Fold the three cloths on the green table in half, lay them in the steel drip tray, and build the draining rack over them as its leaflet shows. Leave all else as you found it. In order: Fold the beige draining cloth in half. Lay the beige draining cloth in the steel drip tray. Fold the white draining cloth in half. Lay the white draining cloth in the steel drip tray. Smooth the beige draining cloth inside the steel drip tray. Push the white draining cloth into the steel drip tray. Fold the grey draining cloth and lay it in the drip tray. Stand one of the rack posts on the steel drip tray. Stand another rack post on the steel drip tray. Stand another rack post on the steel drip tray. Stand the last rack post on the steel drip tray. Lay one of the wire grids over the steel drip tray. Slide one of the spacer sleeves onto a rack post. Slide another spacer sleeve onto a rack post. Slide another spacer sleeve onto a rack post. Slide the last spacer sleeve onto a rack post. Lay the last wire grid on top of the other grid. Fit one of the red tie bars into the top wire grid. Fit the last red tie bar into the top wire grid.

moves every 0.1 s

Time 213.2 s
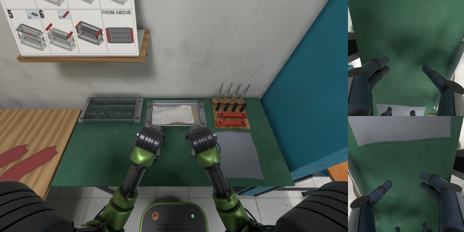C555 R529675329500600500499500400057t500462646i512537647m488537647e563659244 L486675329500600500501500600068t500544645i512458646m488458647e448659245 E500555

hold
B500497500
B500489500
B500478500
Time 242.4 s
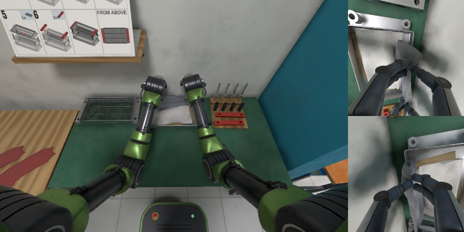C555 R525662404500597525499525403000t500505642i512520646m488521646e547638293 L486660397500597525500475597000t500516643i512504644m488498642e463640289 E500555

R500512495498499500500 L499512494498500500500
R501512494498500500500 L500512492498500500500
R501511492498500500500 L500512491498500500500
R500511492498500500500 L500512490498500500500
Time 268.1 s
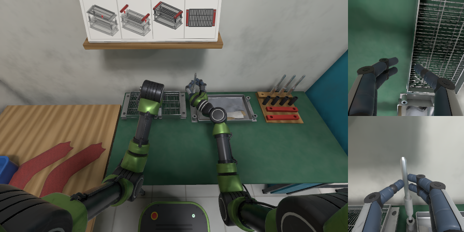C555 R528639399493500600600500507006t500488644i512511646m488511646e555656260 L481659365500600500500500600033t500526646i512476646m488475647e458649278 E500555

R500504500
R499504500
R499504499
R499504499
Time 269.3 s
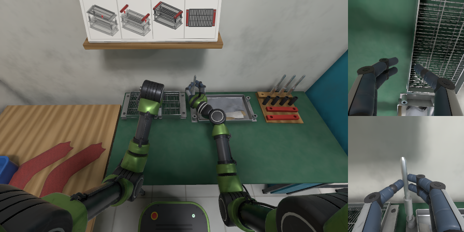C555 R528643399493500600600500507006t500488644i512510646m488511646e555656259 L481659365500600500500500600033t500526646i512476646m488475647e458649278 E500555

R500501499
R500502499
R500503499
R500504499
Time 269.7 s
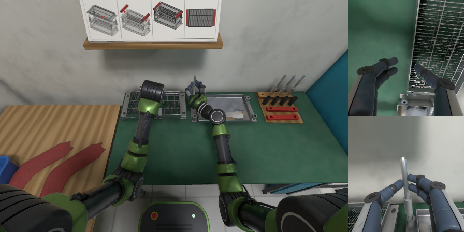C555 R528643399493500600600500507006t500488644i512510646m488511646e555656259 L481659365500600500500500600033t500526646i512476646m488475647e458649278 E500555

R500499499
hold
hold
hold
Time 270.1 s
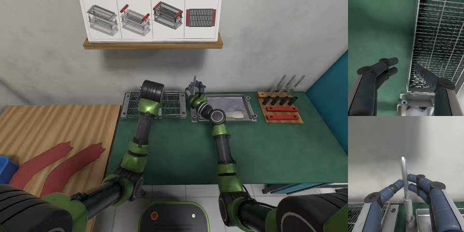C555 R528643399493500600600500507006t500488644i512510646m488511646e555656259 L481659365500600500500500600033t500526646i512476646m488475647e458649278 E500555

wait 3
R500500499
R500501499
R500502499
R501502499
R501503499
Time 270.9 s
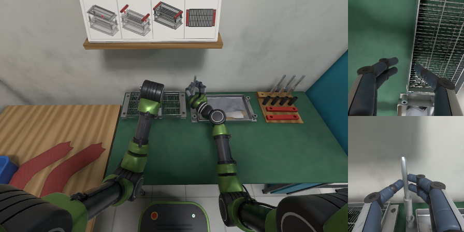C555 R528643399493500600600500507006t500488644i512510646m488511646e555656259 L481659365500600500500500600033t500526646i512476646m488475647e458649278 E500555

hold
R500502499
hold
hold
R500501499
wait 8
R499500499
R499499499
hold
hold
R500499499
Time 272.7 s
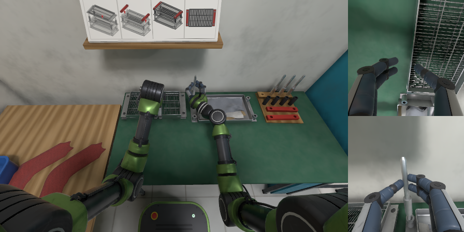C555 R528643399493500600600500507006t500488644i512510646m488511646e555656259 L481659365500600500500500600033t500526646i512476646m488475647e458649278 E500555

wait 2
R500498499
R500497499
R500496499
hold
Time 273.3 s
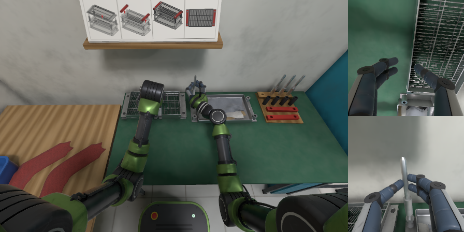C555 R528642399493501600600500507006t500488644i512510646m488511646e555656259 L481659365500600500500500600033t500526646i512476646m488475647e458649278 E500555

hold
hold
R499498499
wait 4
R500499500
hold
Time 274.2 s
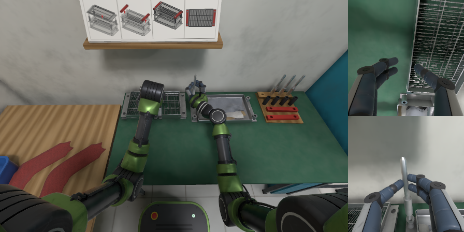C555 R528642399493500600600500507006t500488644i512510646m488511646e555656259 L481659365500600500500500600033t500526646i512476646m488475647e458649278 E500555

R500500500
hold
R500500499
R500500499
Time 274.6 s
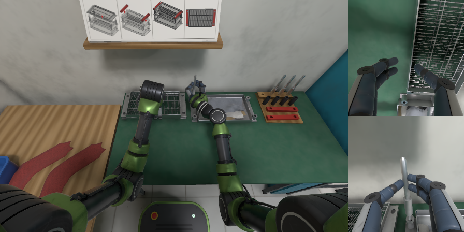C555 R528642399493500600600500507006t500488644i512510646m488511646e555656259 L481659365500600500500500600033t500526646i512476646m488475647e458649278 E500555

R500501499
hold
R500501499
R500501499
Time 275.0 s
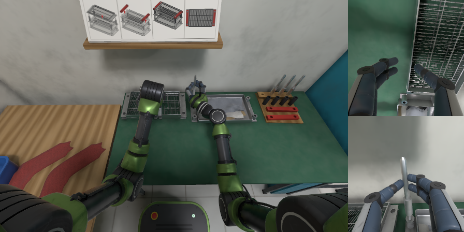C555 R528643399493500600600500507006t500488644i512510646m488511646e555656259 L481659365500600500500500600033t500526646i512476646m488475647e458649278 E500555

R499501499
R499501499
R499502499
R500502499
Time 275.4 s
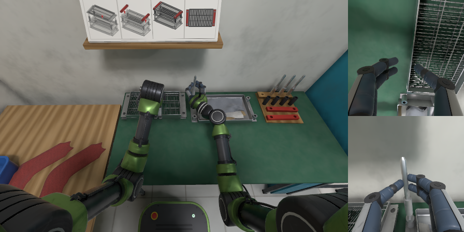C555 R528644399493500600600500507006t500488644i512510646m488511646e555656259 L481659365500600500500500600033t500526646i512476646m488475647e458649278 E500555

R500503499
R500503499
R500503499
R500504499
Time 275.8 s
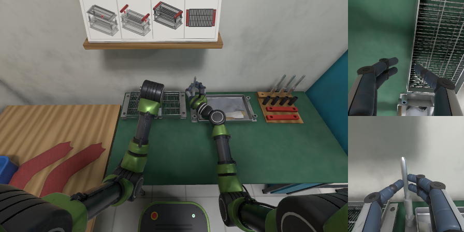C555 R528645399493500600600500507006t500488644i512510646m488511646e555656259 L481659365500600500500500600033t500526646i512476646m488475647e458649278 E500555

R500504499
R500505499
R500504499
R500504499
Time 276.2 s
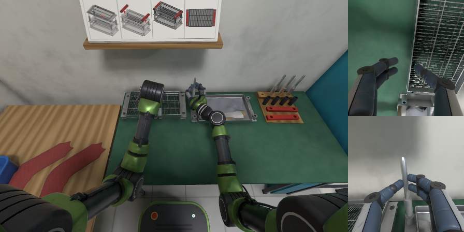C555 R528647399493500600600500507006t500488644i512510646m488511646e555656259 L481659365500600500500500600033t500526646i512476646m488475647e458649278 E500555

R500503499
R499503499
hold
R499501499
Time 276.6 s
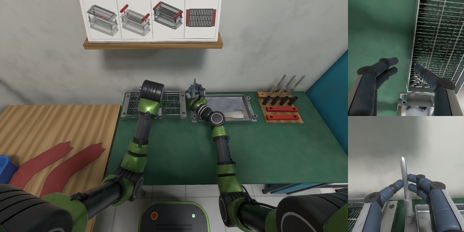C555 R528648399493501600600500507006t500488644i512510646m488511646e555656259 L481659365500600500500500600033t500526646i512476646m488475647e458649278 E500555

R500501499
hold
R500501499
hold
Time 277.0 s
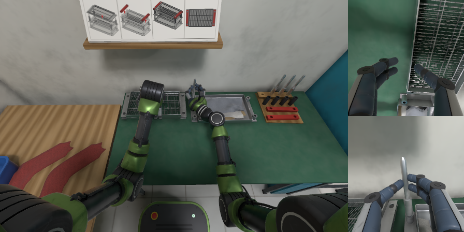C555 R528649399493500600600500507006t500488644i512510646m488511646e555656259 L481659365500600500500500600033t500526646i512476646m488475647e458649278 E500555

R500501499
hold
R500501499
hold
R499501499
hold
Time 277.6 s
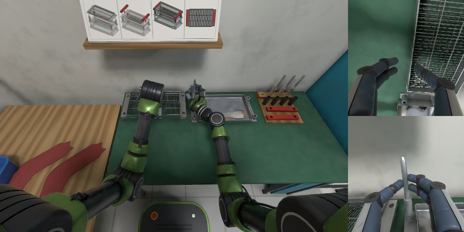C555 R528649399493500600600500507006t500488644i512510646m488511646e555656259 L481659365500600500500500600033t500526646i512476646m488475647e458649278 E500555

hold
R500499499
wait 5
R500501499
R500503499
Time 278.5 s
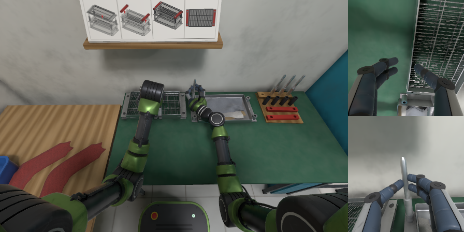C555 R528649399493500600600500507006t500488644i512510646m488511646e555656259 L481659365500600500500500600033t500526646i512476646m488475647e458649278 E500555

R500506499
R499508499
R499509499
R499508500
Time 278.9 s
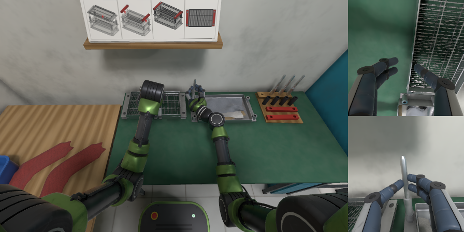C555 R528650400493500600600500507005t500488644i512510646m488510645e555656259 L481659366500600500500500600033t500526646i512476646m488475647e458649279 E500555

R499506500
Rt500516493i500485493m500484492
R499501502i500490496m500491497
R499503502
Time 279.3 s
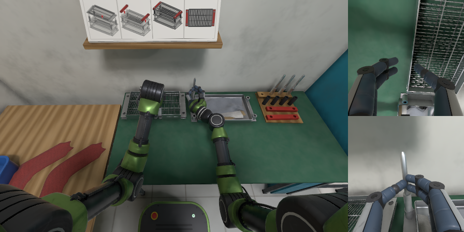C555 R528651399493500600600500507000t500493642i512507645m488508644e555656259 L481659366500600500500500600033t500526646i512476646m488475647e458649279 E500555

Rt500513493i500489495m500490496
R499504502
Rt500514492i500487494m500488494
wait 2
R500500500500500500500
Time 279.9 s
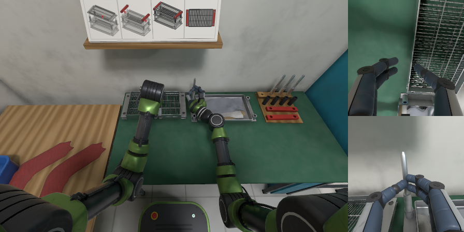C555 R528651399493500600600500507000t500494642i512508645m488508645e555656259 L481659366500600500500500600033t500526646i512476646m488475647e458649279 E500555

hold
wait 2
R500499499
hold
hold
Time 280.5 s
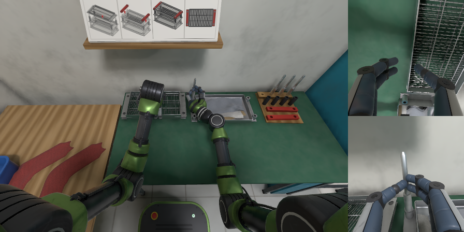C555 R529651399493500600600500507000t500494642i512508645m488508645e555656258 L481659366500600500500500600033t500526646i512476646m488475647e458649279 E500555

hold
R500499499
hold
hold
hold
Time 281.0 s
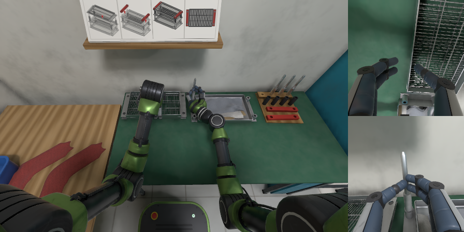C555 R529651398493500600600500507000t500495642i512507645m488507644e555656258 L481659365500600500500500600033t500526646i512476646m488475647e458649278 E500555

hold
Rt500504498i500495498m500495498
Rt500490504i500507502m500507502
Rt500480506i500516503m500515504
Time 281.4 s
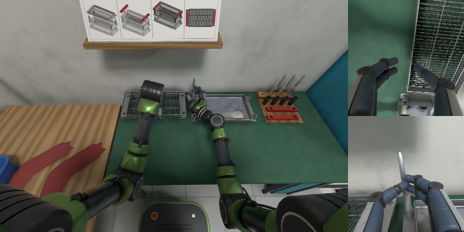C555 R529651398494500600600500506000t500498640i512506644m488507644e555656258 L481659365500600500500500600033t500526646i512476646m488475647e458649278 E500555

Rt500477506i500517503m500516503
Rt500475506i500512502
Rt500479505
Rt500496501
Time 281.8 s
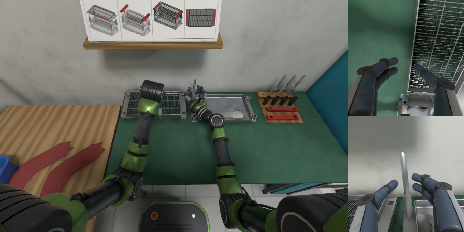C555 R529651399493500600600500507029t500474646i512520647m488521646e555656258 L481659365500600500500500600033t500526646i512476646m488475647e458649278 E500555

Rt500503500
hold
hold
R499500500
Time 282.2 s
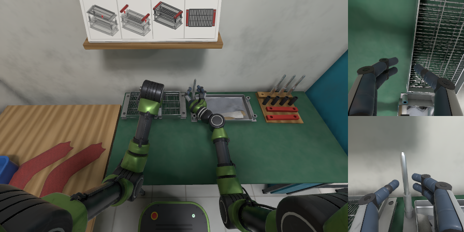C555 R529651398493500600600500507027t500477646i512521647m488521646e555656258 L481659365500600500500500600033t500526646i512476646m488475647e458649278 E500555

R499501501
R499500497
R500498492
R500496485
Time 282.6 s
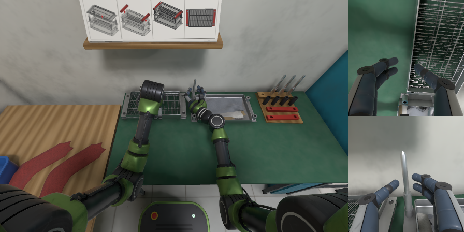C555 R529651398493500600600500507027t500477646i512521647m488521646e555656257 L481659365500600500500500600033t500526646i512476646m488475647e458649278 E500555

R501495481
R501495478
R501496478
R501497484
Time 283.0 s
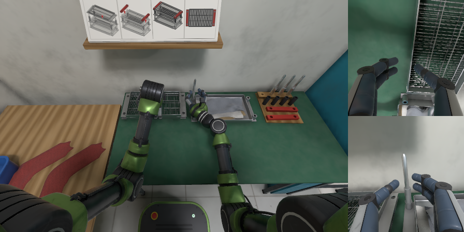C555 R529650391493500600600500507027t500477646i512521647m488521646e556657251 L481659365500600500500500600033t500526646i512476646m488475647e458649278 E500555

hold
hold
hold
hold
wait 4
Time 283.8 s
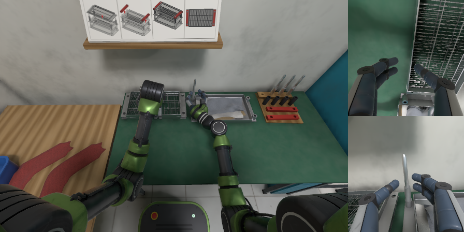C555 R529650389493500600600500507027t500477646i512521647m488521646e556657249 L481659365500600500500500600033t500526646i512476646m488475647e458649278 E500555

R505499498t500501500m500499500
R510498497500501500500
R516496495500502500500
R521495495500503500500
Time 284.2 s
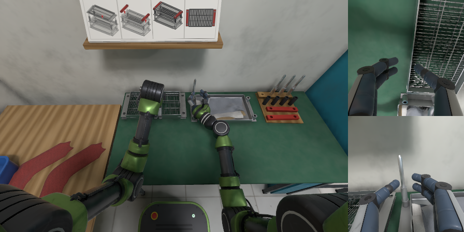C555 R532649389494500600600500506026t500478646i512521647m488521646e556657248 L481659365500600500500500600033t500526646i512476646m488475647e458649278 E500555

R527495494500504500500
R531494494500504500500
R536495493500505500500
R539495493500505499500
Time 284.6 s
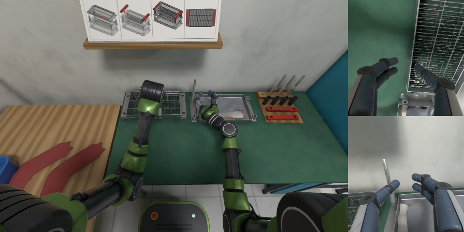C555 R544648387499500600600500501025t500478646i512521647m488521646e557657246 L481659365500600500500500600033t500526646i512476646m488475647e458649278 E500555

R543496494500506499500
R546497495500507500500
R549498495500508500500
R552498494500508500500
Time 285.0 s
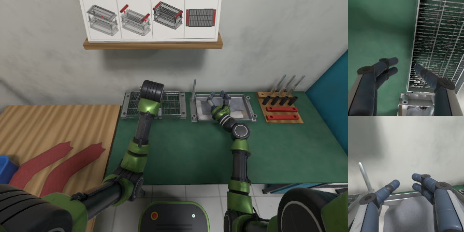C555 R560647385507500600600500493025t500478646i512521647m488521646e557657244 L481659365500600500500500600033t500526646i512476646m488475647e458649278 E500555

R555498494500508500500
R557498494500508500500
R558499495500509500500
R560499496500509500500
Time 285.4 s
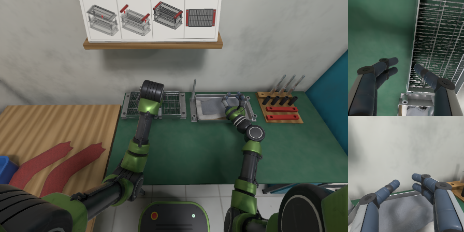C555 R579647384516500599599500484025t500478646i512521647m488521646e557657245 L481659365500600500500500600033t500526646i512476646m488475647e458649278 E500555

R561499498500509500500
R561499499500509500500
R560498501500509500500
R559499503500509500500
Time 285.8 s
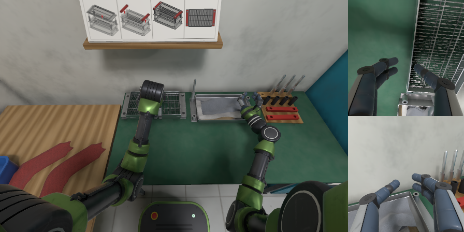C555 R600647384526500597597500474025t500478646i512521647m488521646e560657250 L481659365500600500500500600033t500526646i512476646m488475647e458649278 E500555

R557499507500509500500
R556500510500509500500
R555500513500509500500
R554501515500508500500
